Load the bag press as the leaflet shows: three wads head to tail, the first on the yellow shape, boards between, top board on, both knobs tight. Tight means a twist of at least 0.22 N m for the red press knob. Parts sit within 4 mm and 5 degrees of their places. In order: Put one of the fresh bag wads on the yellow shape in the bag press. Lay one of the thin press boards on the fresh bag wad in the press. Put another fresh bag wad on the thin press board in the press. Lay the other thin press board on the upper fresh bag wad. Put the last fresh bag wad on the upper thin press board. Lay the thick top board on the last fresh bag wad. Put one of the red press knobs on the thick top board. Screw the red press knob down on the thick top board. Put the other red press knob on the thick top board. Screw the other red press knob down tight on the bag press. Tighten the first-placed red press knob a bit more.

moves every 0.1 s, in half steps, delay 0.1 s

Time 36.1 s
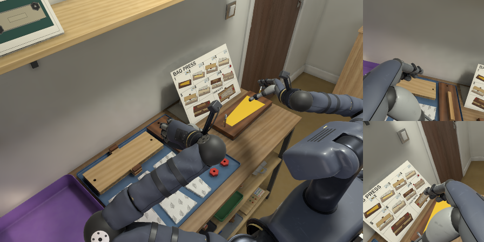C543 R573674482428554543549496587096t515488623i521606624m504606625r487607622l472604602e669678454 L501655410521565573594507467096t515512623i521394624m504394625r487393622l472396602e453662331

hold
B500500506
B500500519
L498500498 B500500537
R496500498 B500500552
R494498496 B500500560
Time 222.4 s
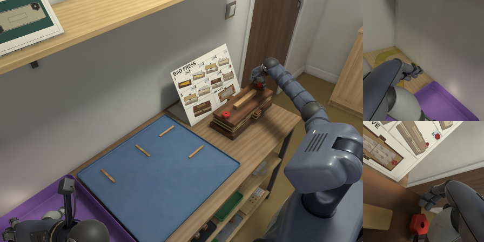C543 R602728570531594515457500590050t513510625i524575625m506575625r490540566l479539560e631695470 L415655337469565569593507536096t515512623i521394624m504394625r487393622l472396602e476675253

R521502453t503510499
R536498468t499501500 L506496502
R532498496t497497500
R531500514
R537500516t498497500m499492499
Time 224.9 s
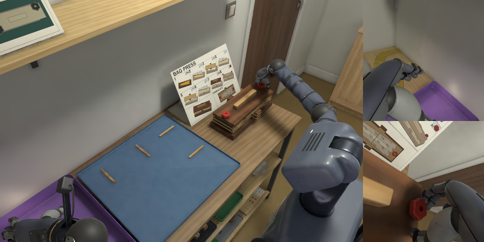C543 R611729566530594515456500590045t515519624i525583626m506574625r490540566l479539560e642695467 L415655338469565569593507536096t515512623i521394624m504394625r487393622l472396602e476675253

R466502532m500502501 L496502498
R466500504i500499500m501503501
R471498488i500502500
R463498484t505505500 L504498496
R457498490t506507500m500501500e492500502 L498500496
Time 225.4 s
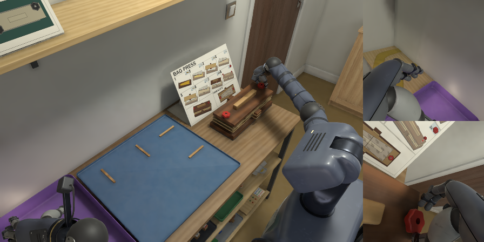C543 R606729571531594514457500590046t511513624i524574625m506574625r490540566l479539560e632696470 L415655338469565569593507535096t515512623i521394624m504394625r487393622l472396602e475675253

R459500492t507510500
R489500475t505512499 L496502502
R521500455t502509499
R538498468t499500500 L506496502
R532498496t498497500
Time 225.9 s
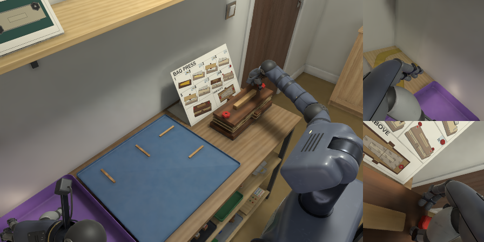C543 R601729564531594515457500590039t518522624i524575625m506575625r490540566l479539560e638696468 L414655338469565569593507536096t515512623i521394624m504394625r487393622l472396602e476676253

R531500512t497496500
R537502516m498492499 L498502504
R543500510t499499500
R538500504i499497500m499491498
R504502506i499492500
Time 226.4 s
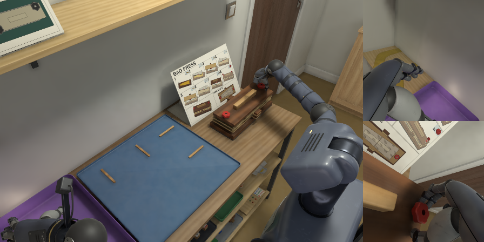C543 R609729566530594515456500590047t515518624i525582625m506578626r490540566l479539560e642694467 L414655338469565569593507536096t515512623i521394624m504394625r487393622l472396602e475675253

R469502512i498488500m500497499
R462502508i499488500m500502501 L496502496
Ri499492499m501503501
Ri500499500m501503501
R502498500i501503500
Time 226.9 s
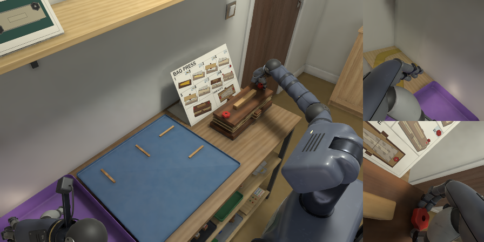C543 R606729568531594515457500590039t515518624i523571625m506574625r490540566l479539560e637696468 L414655338469565569593507536096t515512623i521394624m504394625r487393622l472396602e475676253

R498500498i501504500
R489500481
R484500465
R497498478
R516500499m500495499
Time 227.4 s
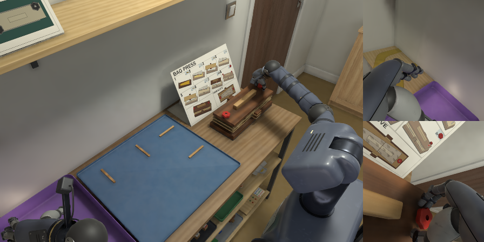C543 R603729564531594515457500590044t515518624i524575625m507580626r490540566l479539560e640696467 L415655338469565569593507536096t515512623i521394624m504394625r487393622l472396602e475676253

R529502512m499493498
R537500514m498491498
R539500510m498490498 L504498500
R539500508m499490498 L504498500
R516502527i498493500m500492498
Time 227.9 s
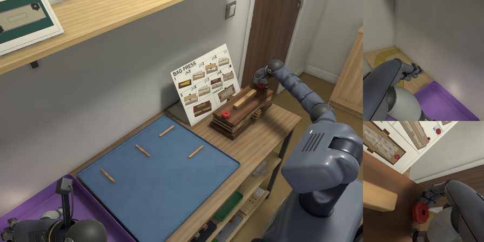C543 R609729566530594515456500590046t515518624i525581625m506577625r490540566l479539560e641695467 L414655338469565569593507536096t515512623i521394624m504394625r487393622l472396602e476676253

R487502547i498490500m501498500
R468502532m501503501 L498500500
R468500502i500499500m501505501
R471498486i501502500m500504501
R463498484t505505500 L504498496
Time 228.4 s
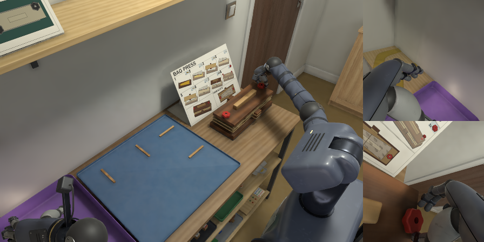C543 R608730572531594514457500590042t512515624i523573625m506572625r490540566l479539560e632695470 L414655338469565569593507536096t515512623i521394624m504394625r487393622l472396602e475676253

R457500492t506507500 L498502496
R462500494t507510500
R489500475t505512500
R519502453t502510500e575492480
R536498468t499500500 L506496502
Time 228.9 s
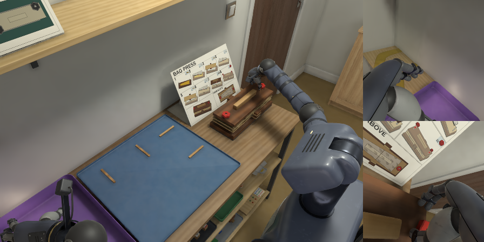C543 R599730567531594515457500590041t517520624i524575626m506575625r490540566l479539560e633697469 L414655337469565569593507536096t515512623i521394624m504394625r487393622l472396602e476676253

R532498496t498497500
R531500514t497496500m499496499
R537500516m499492499 L498502504
R543500510t499499500m499491499
R541500508m499492499
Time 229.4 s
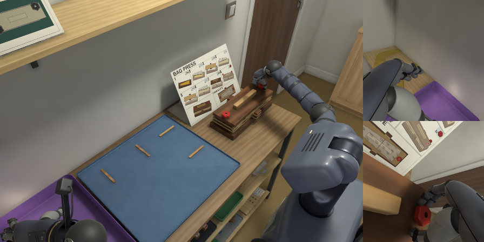C543 R606729565530594515456500590044t516519624i524576626m507581626r490540566l479539560e641695467 L414655338469565569593507536096t515512623i521394624m504394625r487393622l472396602e476675253

R516502529i498492499m499493498
R485502549i498489499m500499499
R464502530m500502500 L496502498
R466500502i500500501m501503501
R471498486
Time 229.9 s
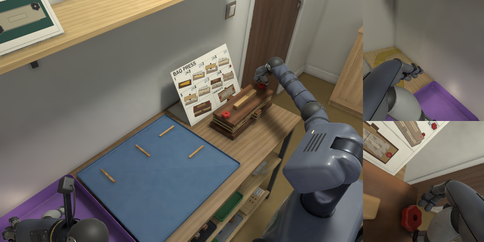C543 R609730572530594514457500590040t515518625i523574625m506572624r490540566l479539560e632695470 L415655338469565569593507536096t515512623i521394624m504394625r487393622l472396602e476675253

R461498484t505504500i501502500 L502498496
R449500489t505505500m500501500 L498500496
R445498487t506506500i503498499 L492504496
R458496464t507507499i504497499 L490506495
R483496443t508510499i504495499
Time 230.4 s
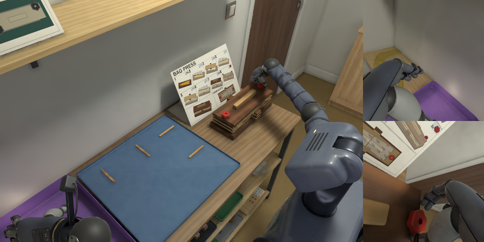C543 R605730570532594514460500592050t511513625i520579626m506575625r490540566l479539560e632696470 L416654339469565569593508535096t515512623i521394624m504394625r487393622l472396602e475675253

R524498465t503506499i502498500
R538500498t498499500i500500501 L508496506
R541502516 L505496512
R545504517m499495500 L499500510
R543502508m499492499
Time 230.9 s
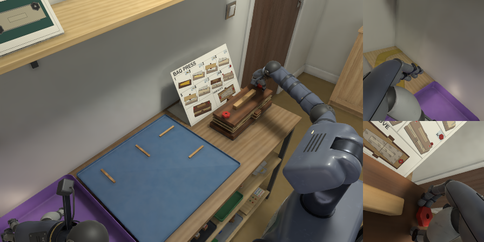C543 R604729564530594516456499590042t517521624i524575625m508581626r490540566l479539560e641695467 L415655337468565569593507536096t515512623i521394624m504394625r487393622l472396602e476675253

R538502506m499492499
R514504529i499490499
R485504549i499488499m500498500 L502498498
R464502532m500502500 L496502498
R464500502i500501500 L496504496
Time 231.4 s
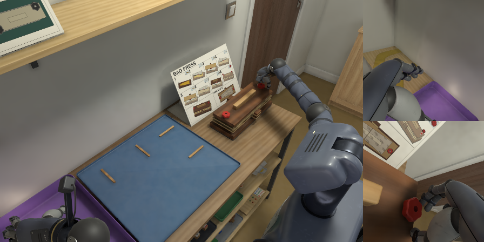C543 R611730571530594515457500590039t516519624i524574625m506572625r490540566l479539560e634695469 L415654338468565569593507536096t515512623i521394624m504394625r487393622l472396602e475675254

R469498486
R463498482
R449498489t504504500 L498500496
R443496487t505504500
R458496462t506506500 L490508493
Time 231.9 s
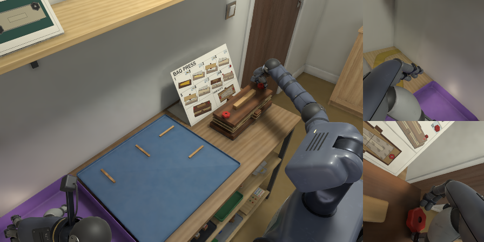C543 R607730571533593514459500591046t511515624i520576625m506575625r490540566l479539560e632696470 L416654339469565569593508535096t515512623i521394624m504394625r487393622l472396602e475675253

R479494441t508508500
R491494454i508486499
R519498489t500505500i503506500m501495500r500500499l500500499 L496502494
R537502512t497498500i500499500m500496499r499500500 L500498508
R549504517i499499500m500495499 L505496516
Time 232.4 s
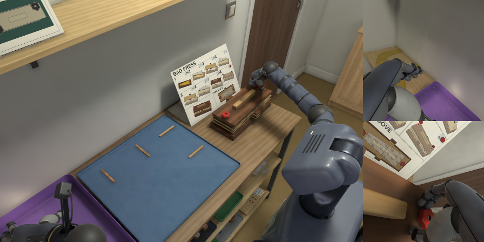C543 R602729563531594516457499590041t518522624i525576625m507579626r490540566l479539560e639697467 L414655335468565569593507536096t515512623i521394624m504394625r487393622l472396602e476675252

R553502509t498496500m499493499 L504498508
R540500502i499495500m499492499
R502500506i499489500m499494499r501500500l501500500
R465500512i499486499m500500499 L500498496
R462502508i499486499m500502500 L498500496
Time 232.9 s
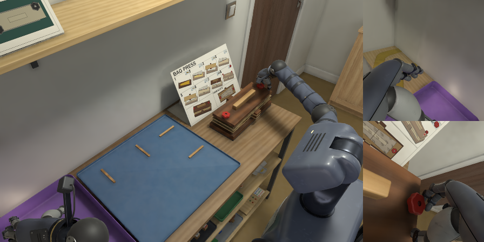C543 R611730566531594515457500590045t515519624i524585626m506573625r489540566l478539559e641696467 L415655338469565569593507536096t515512623i521394624m504394625r487393622l472396602e475675253

R476500501 L498502494
Ri500493499m500502501
R498500498i500495499 L502498496
R500500500498502500500t500498500i500498499m500502500
R502500500496510504500i500499500 L500500500
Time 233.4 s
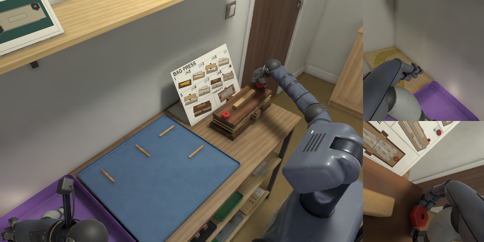C543 R606730568531594515457500590040t515519624i523572625m506575625r490540566l479539559e636697468 L415655338469565569593507536096t515512623i521394624m504394625r487393622l472396602e476675253

R500500500497520510500i500501500
R500500500495528514500
R500500502495532516500i500502500
R500498502497532516500
R500498502497532514500i500503500
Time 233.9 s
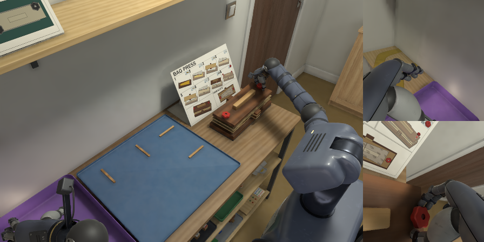C543 R605730568524597506473500596043t515517624i523573625m506576625r490540566l479539559e632697470 L415655338469565569593507536096t515512623i521394624m504394625r487393622l472396602e476675253

R500498502499532516500
R498498500499530516500e496494502
R500500500499530516500
R502498500501532516500
R500500500503526512500
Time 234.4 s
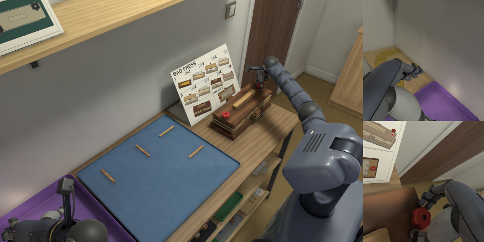C543 R605730568508600499506500600044t515517624i523576625m506576625r490540566l479539559e630696470 L415655338469565569593507536096t515512623i521394624m504394625r487393622l472396602e475676253

R500500500503520510500
R500500500500512506500
hold
hold
hold
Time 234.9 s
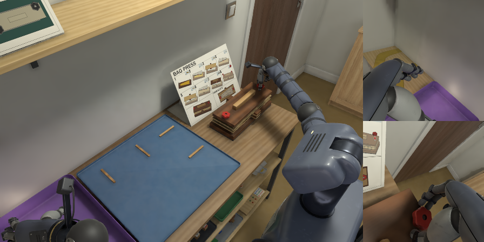C543 R604730568500600500522500597044t515517624i523576625m506576625r490540566l479539559e629696470 L415655338469565569593507536096t515512623i521394624m504394625r487393622l472396602e475676253

hold
R502498498
hold
R502500500
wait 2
R504498502
R506498502
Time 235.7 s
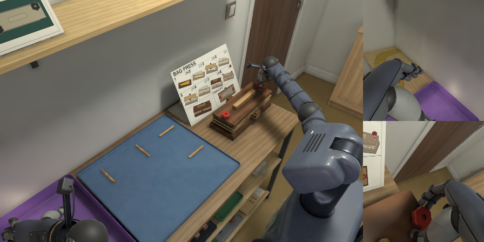C543 R605730568500600500522500598044t515517624i523576625m506576625r490540566l479539559e630696470 L415655338469565569593507536096t515512623i521394624m504394625r487393622l472396602e475676253

hold
R502500500
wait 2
Rt500504500i500497500m500496500
Rt500505500i500496500m500495500
Ri500496500
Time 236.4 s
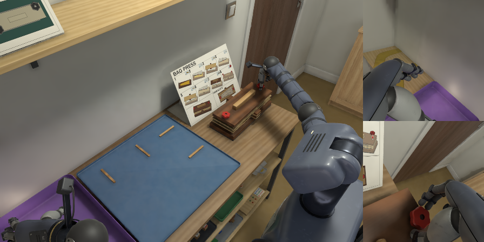C543 R605729568500600500522500598043t515518624i523576625m506576625r490540566l479539559e630696470 L415655338469565569593507536096t515512623i521394624m504394625r487393622l472396602e476676253

Rt500504500i500496500m500495500
Rt500499500i500496500m500495500
Ri500496500m501500500
Rt501509499m500496499
Rt502528492i499490497m499489495r500500497l500501498
Rt504542483i498482494m499481492l500500497
Rt505544481i498479493m499479491
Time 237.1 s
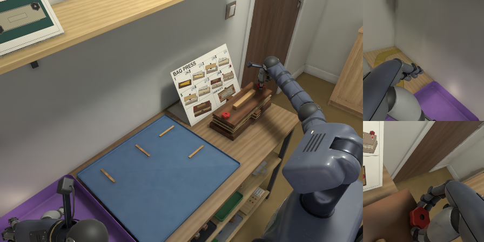C543 R605729568500600500522500598033t515522624i524570625m506570625r490540565l479539559e630696470 L415655338469565569593507536096t515512623i521394624m504394625r487393622l472396602e475676253

Rt505544481i497478493m499478491r500500497l501500498
Ri497478493l501501498
Rt505543480r500500497l501501498
Rm501478491r499500497l500500498
R502500500t504537485i498482495m501482493l500500498
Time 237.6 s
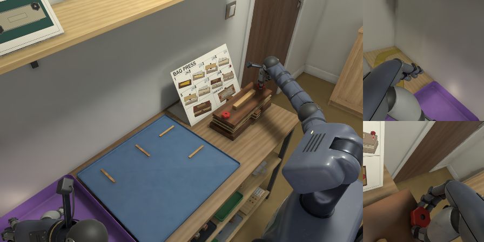C543 R605730568500600500522500598031t515523624i523569625m504569625r491540561l479540555e630696470 L415655338469565569593507536096t515512623i521394624m504394625r487393622l472396602e476676253

R502500500500502500500t502531489i499485496m501484494r500501497l500500498
R502500500500514500500l500501498
R500500500500526500500r500501498
R500500500500530500500
R500500500500530500500
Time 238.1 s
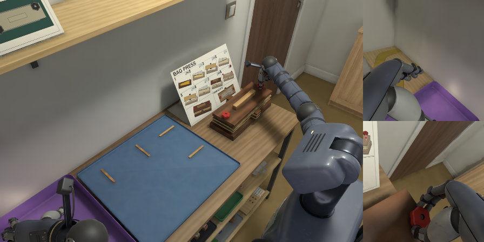C543 R605729568500600500532500595031t515523624i524569625m506570625r490541557l479541552e628696471 L415655338469565569593507536096t515512623i521394624m504394625r487393622l472396602e476676253

R502500500500530500500r500501499l500501499
R502500500500528500500
R500500500500516498500
Rt505536486i497483495m499482493r499501499
Rt506540483i497481493m499479491
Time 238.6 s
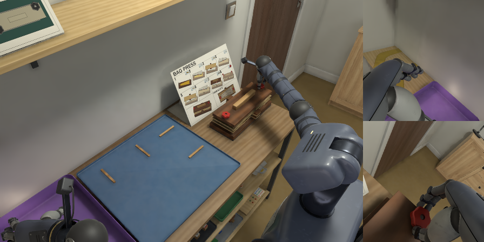C543 R605729568499600500554500584031t514523624i524569625m506570625r490542556l478542551e621695472 L415655338469565569593507536096t515512623i521394624m504394625r487393622l472396602e476676253

Rt507544480i497479493m499477490
R502500500500502500500
R502500500500512500500
R502502500500520500500t508543480
R502502498500522500500
R502502498498522500500
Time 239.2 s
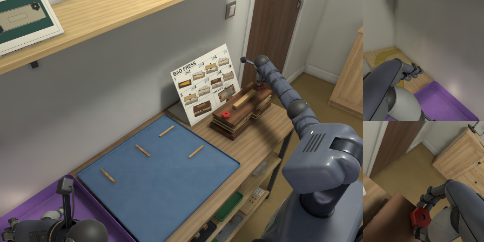C543 R605729568500600500560500580031t512524624i525568625m506570625r490543556l478542551e618694473 L415655338469565569593507536096t515512623i521394624m504394625r487393622l472396602e476676253

R502502498498516500500
R502500500500496500500
Rt512543481
hold
R502500500
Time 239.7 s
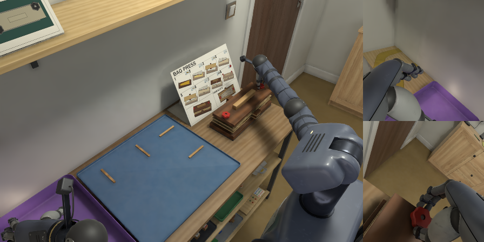C543 R605729568500600500565500576031t512524624i525568625m506570625r490543556l478542551e615693473 L415655338469565569593507536096t515512623i521394624m504394625r487393622l472396602e475676253

hold
R502500500500504500500
R502500498500512500500
R502500498500520500500t511544480i496479493
R502502498500524500500
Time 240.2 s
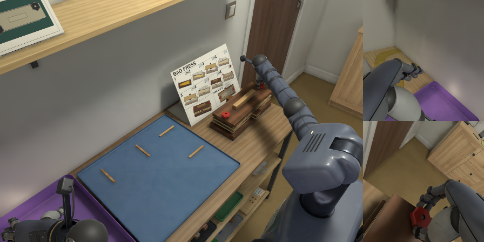C543 R605729568500600500566500575031t513524624i525568625m507570625r490543556l478542551e614692473 L415655338469565569593507536096t515512623i521394624m504394625r487393622l472396602e476676253

R502502498500526500500
R502502496500526500500t514543480m498475490
R502502494500522498500e426436496
R504502492e442440493
Rt515544479i497481493m500475489e476472495 Le500498500
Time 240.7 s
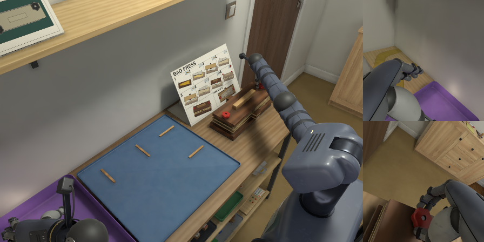C543 R605729569500600501581500559030t511524624i524566625m505571625r490543556l478542551e600682473 L415655338469565569593507536096t515512623i521394624m504394625r487393622l472396602e476676253

hold
hold
Rt513543480i495479492
R502502496498504500500
R500500500500500500500e500502500
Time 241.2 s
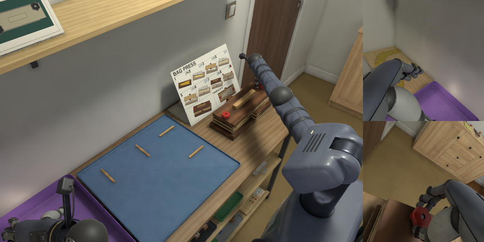C543 R605729568500600501581499558030t514525624i526568625m506571625r490543556l478542551e596677473 L415655338469565569593507536096t515512623i521394624m504394625r487393622l472396602e476675253

hold
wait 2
Rt510534488i497484495m500481493
Rt504512497i499494498m500493498
Rt500499500i500501500m500501500
Rt500498500i499502500m500502500
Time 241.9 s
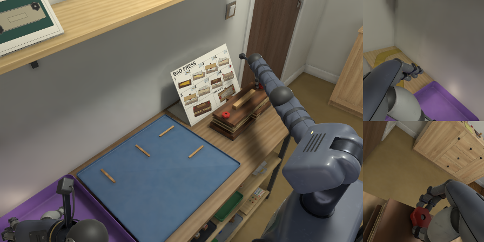C543 R605729568500600501581499559031t514524624i525568625m505571626r490543556l478542551e597677473 L415655338469565569593507536096t515512623i521394624m504394625r487393622l472396602e476675253

Rt501497500i499503500m500503500
Rt501497500i500504500m500504500
Rt501491500i499510500m500509500r500499504l500498504
Rt501493500i499510500m501506499r500499503l500499503
Rt501496500i499504500m501502499r500498507l501498506
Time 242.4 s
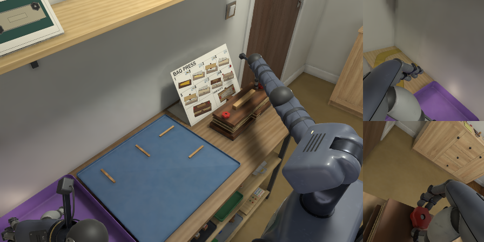C543 R605729568500600501581499558042t514518624i525574625m505577626r490542556l478541551e597677473 L415655338469565569593507536096t515512623i521394624m504394625r487393622l472396602e476675253

Rt501500500r500499504l501500503
Rl500500503
Rt500501500r500500502l500500502
hold
Rr500500502
Rr500500502l501500501
hold
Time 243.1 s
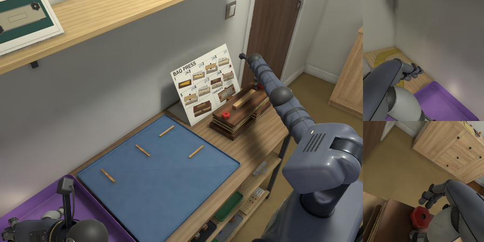C543 R605729568500600501581499558049t515515624i524579625m506579625r490541565l478540558e596677473 L415655338469565569593507536096t515512623i521394624m504394625r487393622l472396602e476675253

R500496500
R500490502500500502500r500500501l500499501
R498484504502500502500
R494476506504500504500e512506501
R490466507504498504500e520516503
R488460503504498504500e528522504
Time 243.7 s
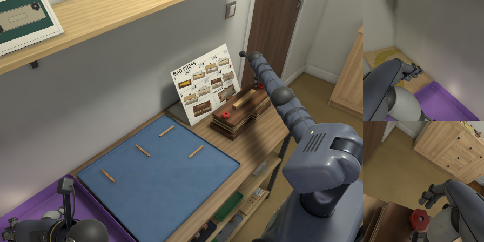C543 R604726569499600503581499559049t515515624i524579625m506579625r490540566l478539560e598678473 L415655338469565569593507536096t515512623i521394624m504394625r487393622l472396602e476675253

R484456497504496504500e528520506
R479456491502492504500e530516504 Le502500502
R477456485502490504500e532518504
R475458475500490502500e534518502
R470462470498488500500e532514498
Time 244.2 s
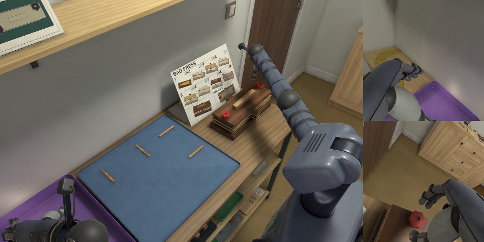C543 R600715569496600505578500562049t515515624i524578625m506579625r490540566l478539560e607684474 L415655338469565569593507536096t515512623i521394624m504394625r487393622l472396602e476675253

R472468462498486498500e532514502
R472474458496486498500e534514496
R475480457496486496500e530508498
R480486459496486496500
R484490463494488496500
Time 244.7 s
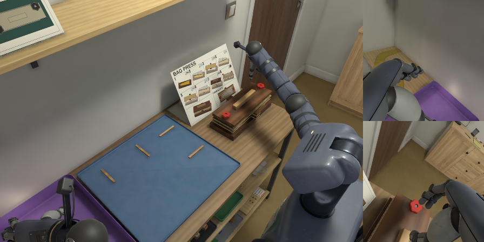C543 R591706557497600504569499572049t515515624i524578625m506579625r490540566l478539560e616687474 L415655338469565569593507536096t515512623i521394624m504394625r487393622l472396602e476675253

R488494471494492496500
R491498478496494496500
R495500488
hold
hold
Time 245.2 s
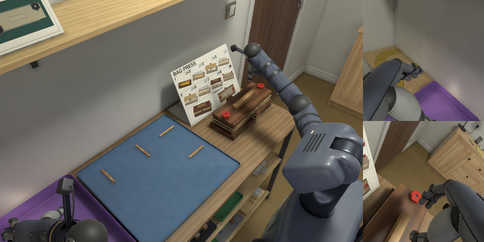C543 R588704550500600500563500577049t515515624i524578625m506579625r490540566l478539560e619689473 L415655338469565569593507536096t515512623i521394624m504394625r487393622l472396602e476675253

R491500490500486500500
R483504481500474500500
R481506475500468500500e538510494
R476506473500466502500e540504494
R476506473500464502500e534506494
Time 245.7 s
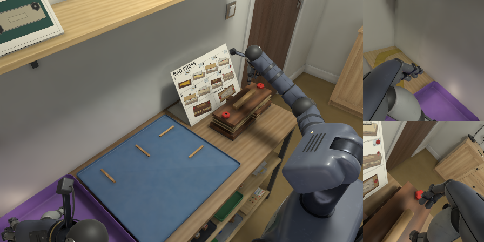C543 R586705547500600500553500585049t515515624i524578625m506579625r490540566l478539560e624691472 L415655338469565569593507536096t515512623i521394624m504394625r487393622l472396602e476676253

R476506473500464500500e532508492
R476506473500464500500
R476506473500464500500
R476506473500464502500
R476508473498464502500
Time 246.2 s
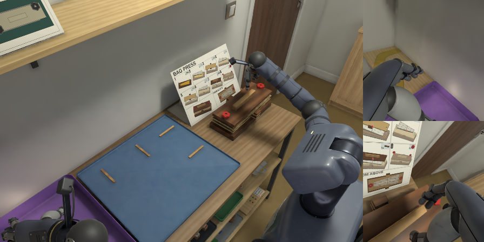C543 R579707540501600501521499598049t515515624i524578625m506579625r490540566l478539560e633693470 L415655338469565569593507536096t515512623i521394624m504394625r487393622l472396602e475676253

R476506473498464500500
R476506473500464500500
R474506473500466502500
R476506473500466502500
R477506475500464500500
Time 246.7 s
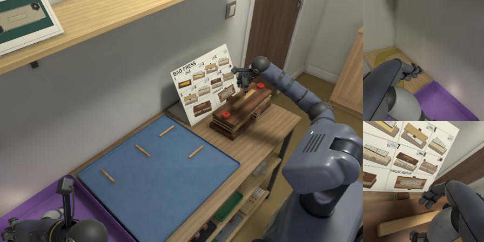C543 R572709532500600500486500599049t515515624i524578625m506579625r490540566l478539560e639693468 L415655338469565569593507536096t515512623i521394624m504394625r487393622l472396602e475676253

R476508473498464500500
R476508473498464500500
R476506473500464500500
R476506473500464502500
R476506473500466502500
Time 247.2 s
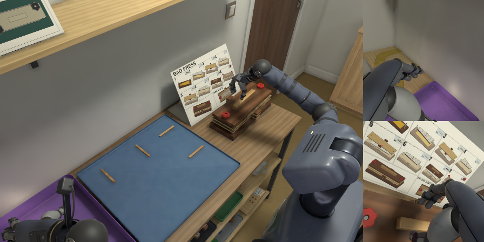C543 R565711525500600500453500588049t515515624i524578625m506579625r490540566l478539560e642693467 L415655338469565569593507536096t515512623i521394624m504394625r487393622l472396602e475676253

R476506473500466500500
R474508473500464500500
R474510473498464502500
R476510473498464500500
R477514475500464500500e496504500
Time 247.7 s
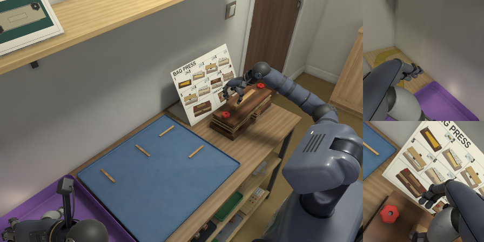C543 R558713516500600500424500564049t515515624i524578625m506579625r490540566l478539560e643694467 L415655338469565569593507536096t515512623i521394624m504394625r487393622l472396602e475676253

R477520475500466502500
R481530477500470500500
R485536481500476500500
R489540489498484500500
R496540496
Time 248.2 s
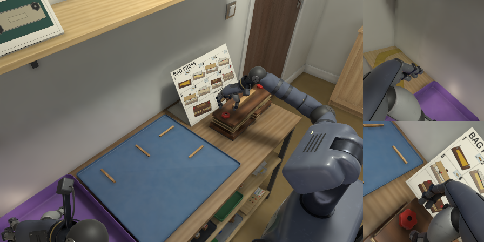C543 R552720510500600500408500539049t515515624i524578625m506579625r490540566l478539560e641697467 L415655338469565569593507536096t515512623i521394624m504394625r487393622l472396602e476675253

R500538498500498500500
R502532500
R500520500
hold
hold
